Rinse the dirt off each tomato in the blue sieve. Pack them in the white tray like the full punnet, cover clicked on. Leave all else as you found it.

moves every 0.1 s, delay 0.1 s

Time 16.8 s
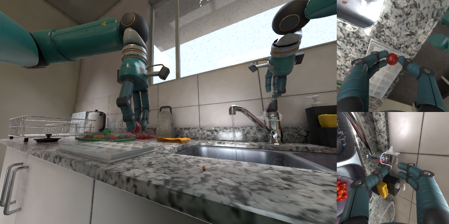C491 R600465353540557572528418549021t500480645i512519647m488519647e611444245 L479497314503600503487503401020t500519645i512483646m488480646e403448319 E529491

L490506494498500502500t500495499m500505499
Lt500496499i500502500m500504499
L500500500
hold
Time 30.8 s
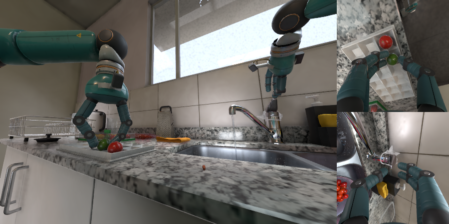C491 R600465353540557572528418549021t500480645i512519647m488519647e611444246 L464506315500600500420500439022t500520645i512483645m488479647e390453309 E529491

Li500497500
Lt500502500i500497500
Lt500502500i500497501m500500499
hold
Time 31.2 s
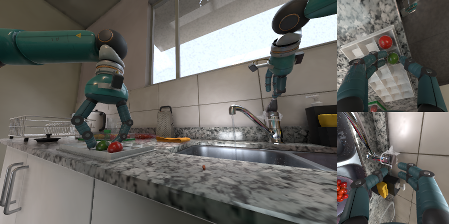C491 R600465353540557572528418549021t500480645i512519647m488519647e611444246 L464506315500600500420500439028t500522645i512480645m488476647e390453309 E529491

Li500498501
hold
hold
Li500499500
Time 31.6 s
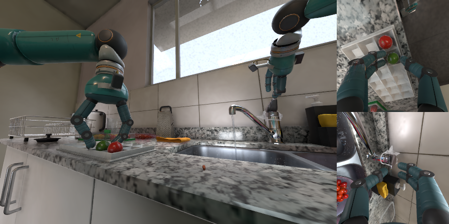C491 R600465353540557572528418549021t500480645i512519647m488519647e611444246 L464506315500600500420500439030t500524645i512477646m488477646e390453309 E529491

L500498500
L500489500
L503480502500499500500
L516479507499498499500
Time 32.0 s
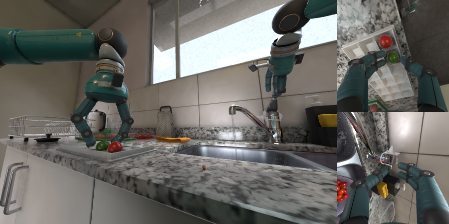C491 R600465353540557572528418549021t500480645i512519647m488519647e611444245 L464503315500600500420500439030t500524645i512477646m488477646e391453310 E529491

L530484513498496499500e528489524
L541491517498495499500e538487529
L546497519498495499500
L547500519498495499500
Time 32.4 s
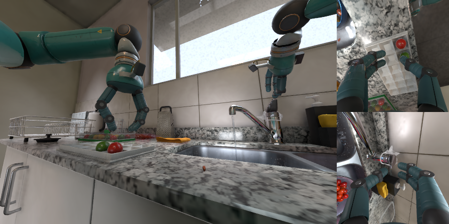C491 R600465353540557572528418549021t500480645i512519647m488519647e611444245 L475497320501600498424500435030t500524645i512477646m488477646e401449318 E529491

L546500520498495499500
L547501520498495498500
L547504520498495498500e542497516
L545509519499494498500
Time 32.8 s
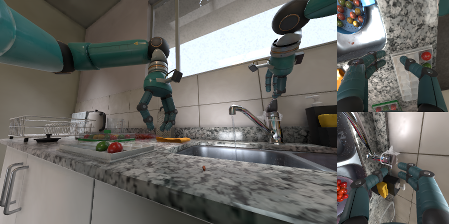C491 R600465353540557572528418549021t500480645i512519647m488519647e611444245 L496497328503600494429498430030t500524645i512477646m488477646e420447329 E529491

L544514518499494498500
L541522517498495498500
L538528516498495499500
L534533515498494499500
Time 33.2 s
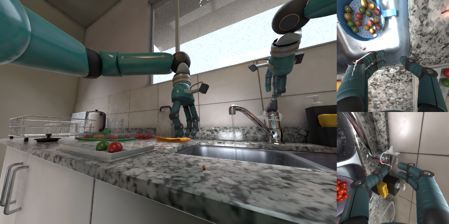C491 R600465353540557572528418549021t500480645i512519647m488519647e611444246 L517504337505599491435497424030t500524645i512476646m488477646e442451335 E529491

L532537513498494498500e528515506
L531538513498495498500
L531538513499495498500
L530537512499495498500
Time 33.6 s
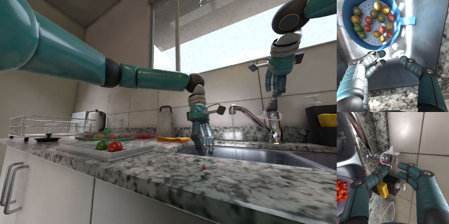C491 R600465353540557572528418549021t500480645i512519647m488519647e611444246 L531520343508599488442495419030t500524645i512476646m488477646e455458338 E529491

L528535511499495498500
L522527509499497499500
L515519507499498499500
L508509504
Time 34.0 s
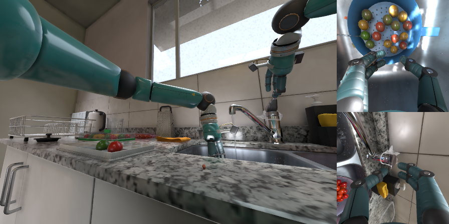C491 R600465353540557572528418549021t500480645i512519647m488519647e611444246 L542533347510599486446493416030t500524645i512476646m488477646e465467338 E529491

hold
hold
hold
hold
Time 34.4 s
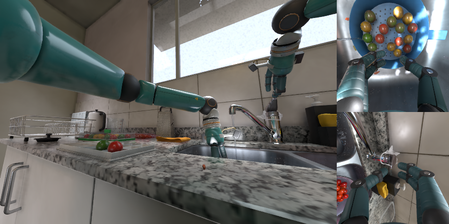C491 R600465353540557572528418549021t500480645i512519647m488519647e611444246 L543534348511598486447494415030t500524645i512476646m488477646e466467338 E529491

hold
L505507497
L511514494
L511520493
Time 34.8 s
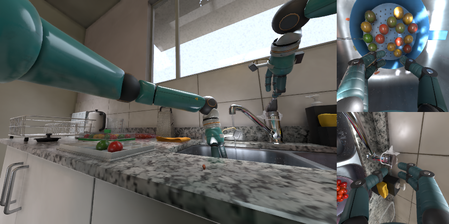C491 R600465353540557572528418549021t500480645i512519647m488519647e611444246 L544535348511598486447494415030t500524645i512476646m488477646e466468338 E529491

L509522495
L505521497
L501516499
L500513500
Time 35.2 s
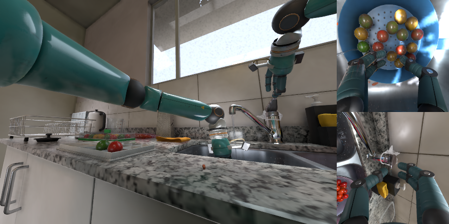C491 R600465353540557572528418549021t500480645i512519647m488519647e611444246 L548544345510598486447494415030t500524645i512476646m488477646e470473337 E529491

L500512500t500497500i500504500m500504500
L500509500t500496500m500505500
L500505500i500504500
Lt500496500i500504500m500504500e501496499
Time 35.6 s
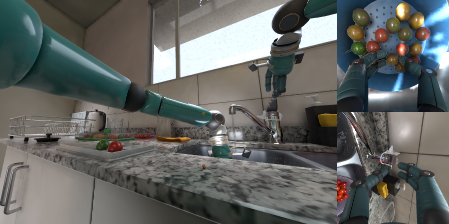C491 R600465353540557572528418549021t500480645i512519647m488519647e611444246 L548549346511598486447494415025t500521645i512480646m488480647e471475337 E529491

Lt500499500i500501500m500501500
Lt500496499i500502499m500504499
Lm500504498
Lt500494498i500504499m500506498
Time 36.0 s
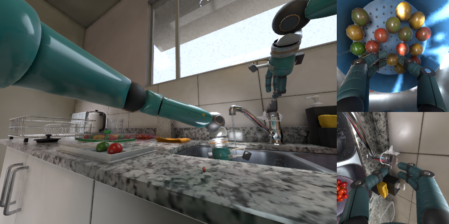C491 R600466353540557572528418549021t500480645i512519647m488519647e611445245 L548550345511598486447494415022t500520645i512482646m488480647e471475337 E529491

hold
hold
L500491500502499497500
L500482500503498494500
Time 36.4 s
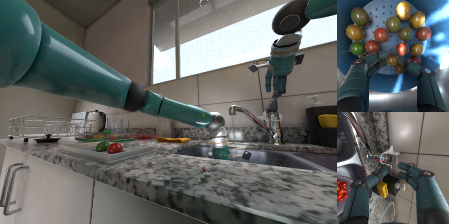C491 R600465353540557572528418549021t500480645i512519647m488519647e611444245 L547550345511598486447494415021t500520645i512483646m488481646e471475337 E529491

L502474502505497491500
L504473505506496489500
L512478512507495487500
L520485519508495487500
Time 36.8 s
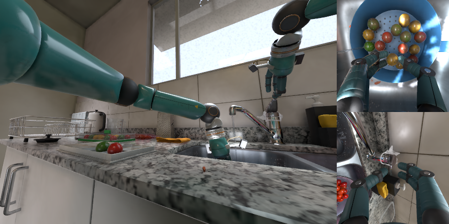C491 R600465353540557572528418549021t500480645i512519647m488519647e611444245 L549541347523597494451506413021t500520645i512483646m488481646e463469338 E529491

L524491522508496488500
L524493522507497489500
L518495519505497491500
L513497513504498493500
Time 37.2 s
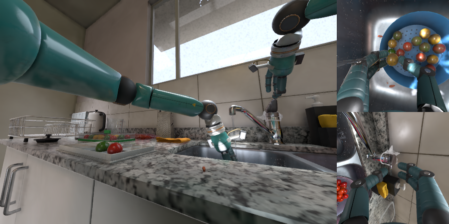C491 R600465353540557572528418549021t500480645i512519647m488519647e611444245 L559535357542591508460526412021t500520645i512483646m488481646e463470338 E529491

L507499506502499496500
hold
hold
hold
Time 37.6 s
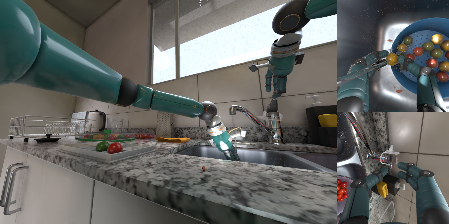C491 R600465353540557572528418549021t500480645i512519647m488519647e611444245 L562535359546588510462530412021t500520645i512483646m488481646e464471338 E529491

hold
hold
L491493497500500501500
L481485494500500503500
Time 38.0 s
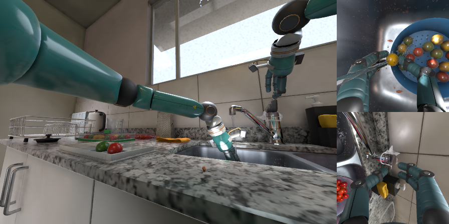C491 R600465353540557572528418549021t500480645i512519647m488519647e611444245 L562535359546588510462530412021t500520645i512483646m488481646e462470338 E529491

L471476490499500504500
L465471487499501505500
L461469486499501506500
L461468485499501506500e469476495
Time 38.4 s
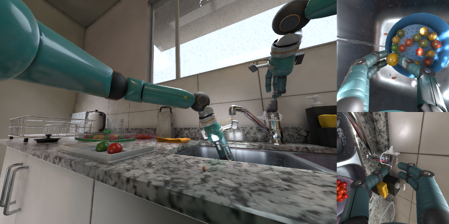C491 R600465353540557572528418549021t500480645i512519647m488519647e611444245 L550526355541591510461527412021t500520645i512483646m488481646e453464338 E529491

L460467485498501506500e470476493
L459468485498501507500
L460468485498501507500
L459469485498501506500
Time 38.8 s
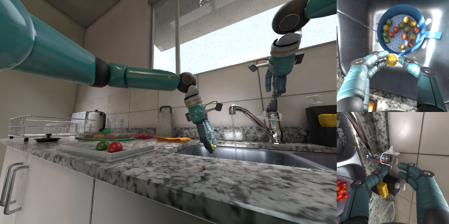C491 R600465353540557572528418549021t500480645i512519647m488519647e611444245 L531510348532594508457522412021t500520645i512483646m488481646e437452335 E529491

L457472485498501506500
L455476484498501507500
L455482483499501507500
L453487483499501507500e466493484
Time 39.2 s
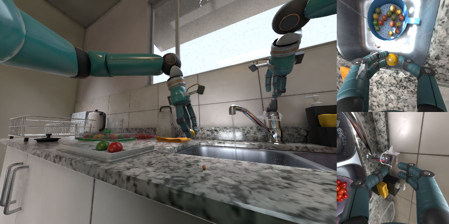C491 R600465353540557572528418549021t500480645i512519647m488519647e612444245 L515500342525597505455517413021t500520645i512483646m488481646e426449331 E529491

L451492482498500507500
L451496482498500507500
L451498482498501506500
L451499482498501506500
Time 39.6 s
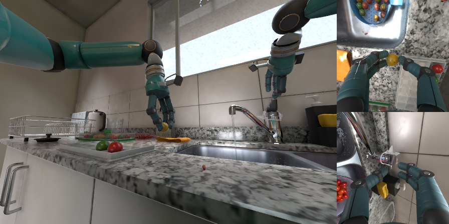C491 R600465353540557572528418549021t500480645i512519647m488519647e611444245 L494496334516599504453511413021t500520645i512483646m488481646e411448324 E529491

L450499482498501506500
L451499482499501507500
L452502482499501507500
L456506484498501506500
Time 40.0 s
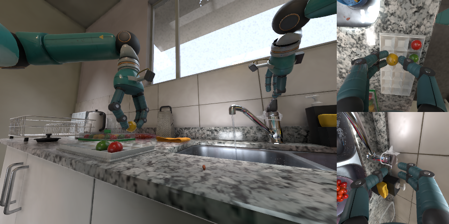C491 R600465353540557572528418549021t500480645i512519647m488519647e612444245 L469496325506600502451505413021t500520645i512483646m488481646e392452310 E529491

L466509488498500505500
L477509491499500503500t500495499m500504499
L488506495t500496499i500501499
L496502499500500501500
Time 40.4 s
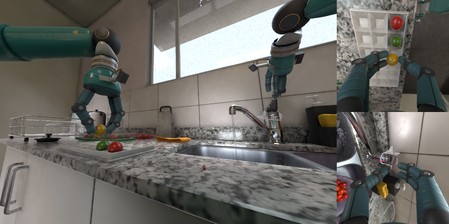C491 R600465353540557572528418549021t500480645i512519647m488519647e612444245 L457499320501600500450501413021t500520645i512483646m488481646e385455303 E529491

Li500502500
hold
hold
L500506501
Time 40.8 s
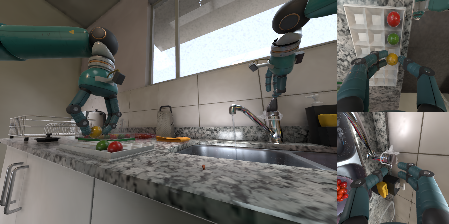C491 R600465353540557572528418549021t500480645i512519647m488519647e611444245 L456500320500600500450500413021t500520645i512482646m488481646e385455302 E529491

L500511501
L499513501
L500512501t500497499i500502499m500503499
L500508501t500499500i500501500m500501500
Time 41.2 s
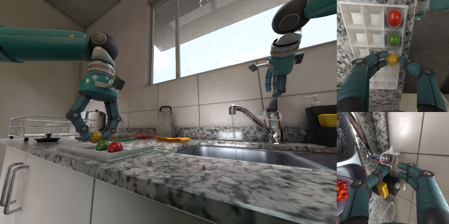C491 R600465353540557572528418549021t500480645i512519647m488519647e611444245 L455504321500600500450500413021t500520645i512482646m488481646e384455302 E529491

L500504500t500501500i500499500m500499500
L500502500t500502500i500497500m500498500
Lt500503500i500496500m500496500
Lt500503500
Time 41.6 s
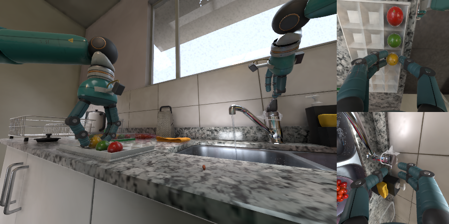C491 R600465353540557572528418549021t500480645i512519647m488519647e611444245 L455506321500600500450500413024t500521645i512482646m488480647e384455301 E529491

Lt500502500i500496500m500498500
hold
hold
L500489500t500501500
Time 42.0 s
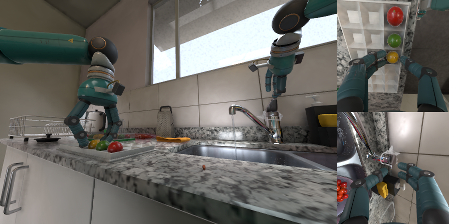C491 R600465353540557572528418549021t500480645i512519647m488519647e611444246 L456506321500600500450500413030t500524645i512477646m488477647e384455302 E529491

L503478501
L517477506499501500500
L533483511498501500500
L544492515497500501500e540484538
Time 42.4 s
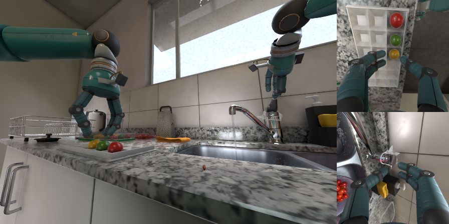C491 R600465353540557572528418549021t500480645i512519647m488519647e612444246 L458499322500600500450500414031t500525645i512477646m488477647e387454305 E529491

L548498516e544485536
L550499516498500500500
L550501516
L549500516498501500500
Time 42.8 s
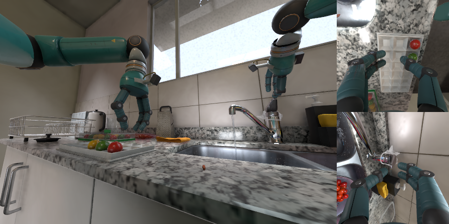C491 R600465353540557572528418549021t500480645i512519647m488519647e611444245 L481496329499600495449495414031t500525645i512477646m488477647e411447324 E529491

L549501516498501500500
L550504516498500500500
L549508516498500500500e548498514
L546516515498500500500
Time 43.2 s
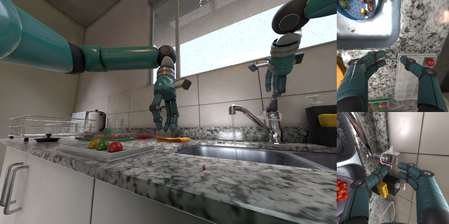C491 R600465353540557572528418549021t500480645i512519647m488519647e611444246 L502498336498600492449492414031t500525645i512476646m488477647e433446332 E529491

L542523514498501499500
L537532512498501499500
L533537511498500500500
L530541510498500500500
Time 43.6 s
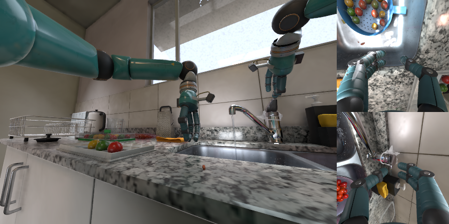C491 R600465353540557572528418549021t500480645i512519647m488519647e611444246 L520509342498599488448489415031t500525645i512476646m488477647e450453336 E529491

L527543509498501500500e531520504
L525542508498501500500
L524539508498500499500
L520532506
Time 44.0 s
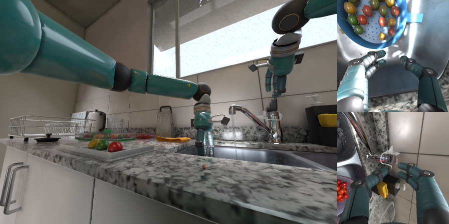C491 R600465353540557572528418549021t500480645i512519647m488519647e611444246 L530524345497599484448485416031t500525645i512476646m488477647e460459337 E529491

L514522505
L507511502500500500500
hold
hold
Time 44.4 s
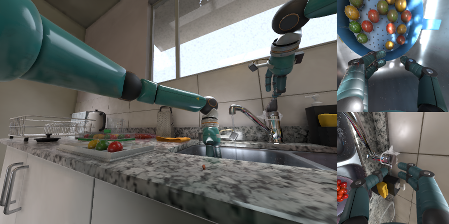C491 R600465353540557572528418549021t500480645i512519647m488519647e611444246 L537535347498598483448484416031t500525645i512476646m488477647e467466337 E529491

hold
hold
hold
L506506497
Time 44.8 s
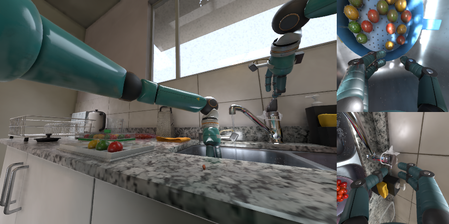C491 R600465353540557572528418549021t500480645i512519647m488519647e611444246 L537535347498598483448484416031t500525645i512476646m488477647e467466337 E529491

L511513494
L511520494
L508523495
L504521498
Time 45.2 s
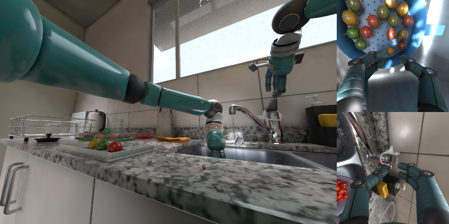C491 R600465353540557572528418549021t500480645i512519647m488519647e611444246 L540539345497598483448484416031t500525645i512476646m488477647e471469337 E529491

L501516499
L500513500
L500511500t500496500i500504500m500504500
L500508500t500495500i500505500m500505500
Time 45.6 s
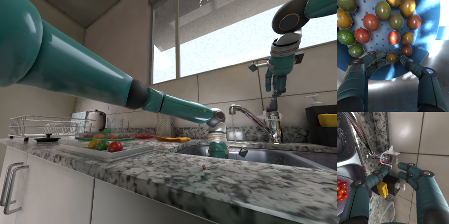C491 R600465353540557572528418549021t500480645i512519647m488519647e611444246 L541547345498598483448484416031t500525645i512476646m488477647e472473336 E529491

L500505500m500505500
L500502500t500499500i500499500m500501500
Lt500497499i500501499m500502499
Lt500494498i500503499m500504499
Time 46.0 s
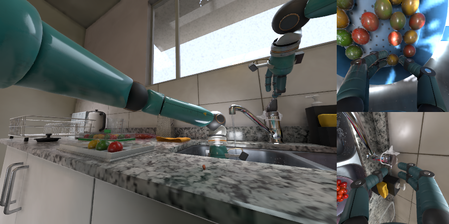C491 R600465353540557572528418549021t500480645i512519647m488519647e611444246 L541549345498598483448484416024t500521646i512481646m488480647e473475336 E529491

hold
Lt500494498i500504499m500505498
L500501500m500506498
hold
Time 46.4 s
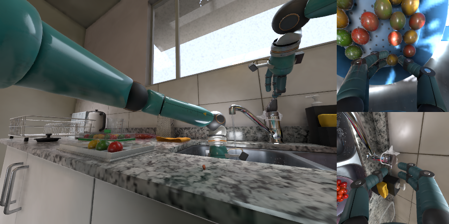C491 R600465353540557572528418549021t500480645i512519647m488519647e611444246 L541549345498598483448484416021t500519645i512483645m488480646e473475336 E529491

L500499500500500499500
L499492500501500496500
L500483500503499493500
L502475501505497491500e479480503
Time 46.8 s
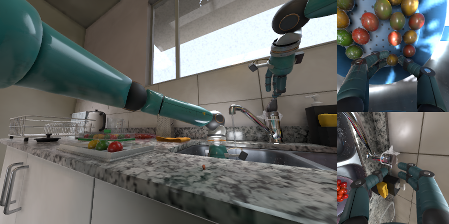C491 R600465353540557572528418549021t500480645i512519647m488519647e611444246 L541548344500599483448486416020t500519645i512484645m488480646e471474337 E529491

L505473503506497488500
L513477509507497486500
L521486513507497486500
L528490517507496486500
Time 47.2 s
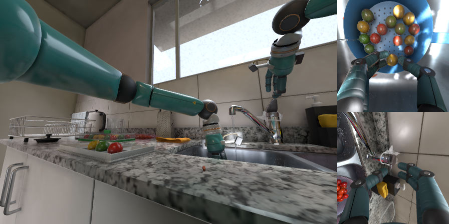C491 R600465353540557572528418549021t500480645i512519647m488519647e611444246 L545538347520598494451505413020t500519645i512484645m488480646e462467338 E529491

L530493518507496486500
L529494517507496487500
L526495515507497488500
L520496512505498490500
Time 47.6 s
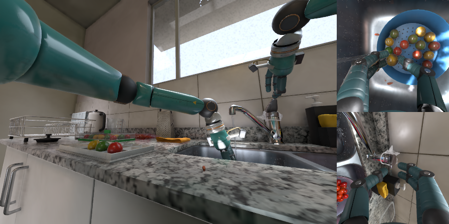C491 R600465353540557572528418549021t500480645i512519647m488519647e611444245 L558534355538592506458523412020t500519645i512484645m488480646e464469338 E529491

L514497508504499493500
L507498505
hold
hold
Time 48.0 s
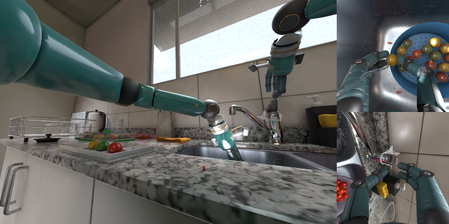C491 R600465353540557572528418549021t500480645i512519647m488519647e611444245 L563533358546588511462530413020t500519645i512484645m488480646e465470338 E529491

hold
hold
L491493497500500501500
L481485495499500502500
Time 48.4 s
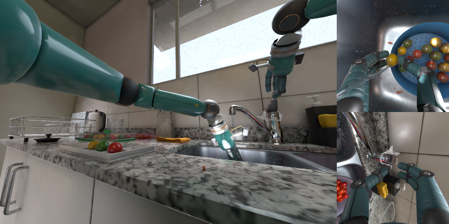C491 R600465353540557572528418549021t500480645i512519647m488519647e611444245 L563533358546588510462530413020t500519645i512484645m488480646e463469338 E529491

L472477492499500504500
Re500500500 L465473490499500505500e472477499
L462469489499501505500e468474497
L461469489498501506500
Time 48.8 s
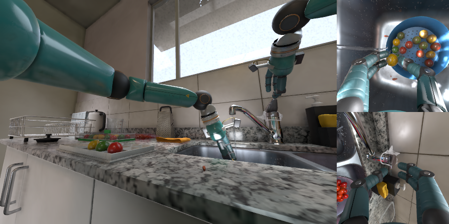C491 R600465353540557572528418549021t500480645i512519647m488519647e611444245 L552524355541590510461528412020t500519645i512484645m488480646e455463338 E529491

L460470489498501506500
L461468490499501506500
L460469490499501506500
L460470489498500506500
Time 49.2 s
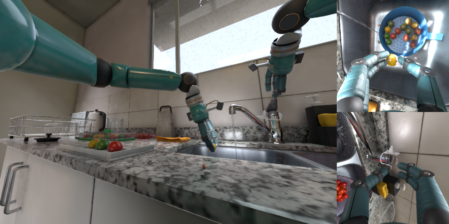C491 R600464353540557572528418549021t500480645i512519647m488519647e611444246 L535511350534594508457523412020t500519645i512484645m488480646e441454336 E529491

L457474488498500506500
L456478488499501506500
L454483487499501506500
L453488487498501506500e466494485
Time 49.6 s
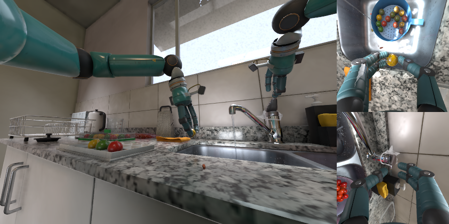C491 R600465353540557572528418549021t500480645i512519647m488519647e611444246 L514498344526596506455518413020t500519645i512484645m488480646e424448330 E529491

L452493487498501506500e465495483
L451497486498501506500
L450499486498500506500
L450499486499500506500
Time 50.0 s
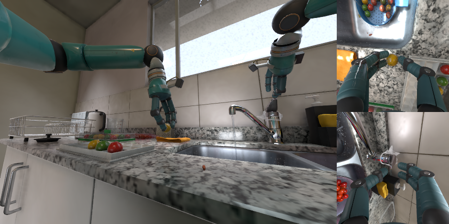C491 R600465353540557572528418549021t500480645i512519647m488519647e611444245 L493496338518598504453512413020t500519645i512484645m488480646e408449322 E529491

L451499486499501506500
L451499486498501506500
L451499487498500506500
L451500487499500506500
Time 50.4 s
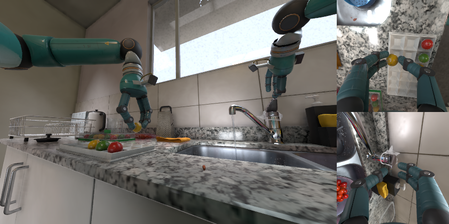C491 R600465353540557572528418549021t500480645i512519647m488519647e612444245 L474496333511599502451508413020t500519645i512484645m488480646e396451314 E529491

L453503487499501506500
L456506488498501506500
L466508491
L477509494499500503500
